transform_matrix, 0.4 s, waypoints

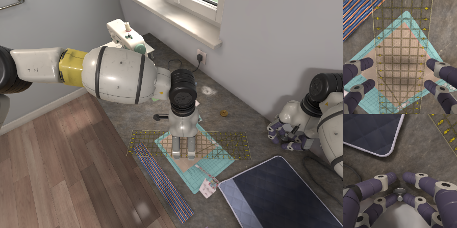R 957 -418 31, 6 -1 -100, 25 97 0, 13, tips 29 -20 235, 29 19 235, -29 20 235, -29 -19 235. L 729 -35 49, 0 0 -100, 89 46 0, 126, tips 29 76 235, 29 -76 235, -29 -76 235, -29 76 235. Camera 410 -223 758, 47 36 -80, 51 -85 -8
right matrix: -0.965 0.254 0.057 0.957 0.254 0.967 -0.013 -0.418 -0.058 0.002 -0.998 0.031; gripper: 0.013; thumb: 0.029 -0.020 0.235; index: 0.029 0.019 0.235; middle: -0.029 0.020 0.235; ring: -0.029 -0.019 0.235
left matrix: -0.458 0.889 -0.001 0.729 0.889 0.458 -0.005 -0.035 -0.004 -0.003 -1.000 0.049; gripper: 0.126; thumb: 0.029 0.076 0.235; index: 0.029 -0.076 0.235; middle: -0.029 -0.076 0.235; ring: -0.029 0.076 0.235

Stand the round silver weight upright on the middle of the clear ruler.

right matrix: -0.965 0.254 0.056 0.957 0.254 0.967 -0.013 -0.418 -0.058 0.002 -0.998 0.031; gripper: 0.000; thumb: 0.029 -0.012 0.235; index: 0.029 0.009 0.235; middle: -0.029 0.019 0.235
